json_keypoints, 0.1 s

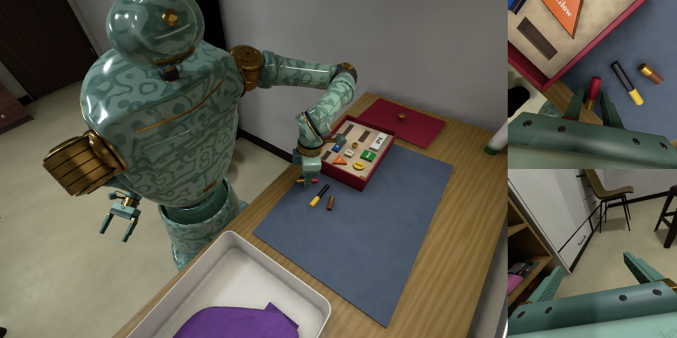R -132 -323 497, 36 -89 -28, -93 -36 -4, 110. L 409 193 764, 0 0 -100, 65 -76 0, 31. Base. Camera 657 -242 1367, -50 45 -74, 74 67 -9
{"right": {"points": [-174.7, -216.5, 530.6, -71.3, -299.9, 499.4, -192.4, -346.8, 494.3]}, "left": {"points": [409.5, 193.2, 884.3, 425.6, 173.9, 764.2, 392.6, 212.6, 764.3]}, "base": [0.0, 0.0, 0.000]}

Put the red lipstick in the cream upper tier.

{"right": {"points": [-174.7, -216.5, 530.7, -71.3, -299.9, 499.5, -192.4, -346.8, 494.3]}, "left": {"points": [409.6, 193.4, 880.9, 425.8, 173.9, 760.8, 392.9, 212.6, 760.9]}, "base": [0.1, 0.0, 0.000]}
